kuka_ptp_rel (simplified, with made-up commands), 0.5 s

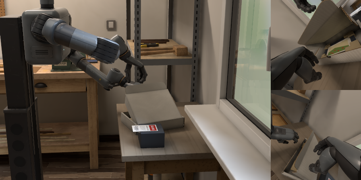R joints 66 40 -84 124 32 -79 88, 462 60 245, -3 -2 -100, 96 28 -4, 42, tips 17 17 124, 26 76 125, 6 76 125, -15 76 121. L joints -7 52 -37 100 -41 -9 75, 501 215 81, 42 -8 -91, -79 45 -41, 30, tips 17 -23 123, 26 -70 124, 6 -70 125, -15 -70 121. Torso joints 809. Base. Camera 446 -1736 699, 1 96 -27, 100 -1 0

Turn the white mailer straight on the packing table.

R: PTP_REL {A1 2.80, A2 -6.94, A3 0.24, A4 -5.04, A5 0.49, A6 -3.11, A7 2.94}
R: GRIP(42.3)
L: PTP_REL {A1 24.70, A2 2.30, A3 -13.59, A4 -23.97, A5 5.80, A6 38.16, A7 -2.40}
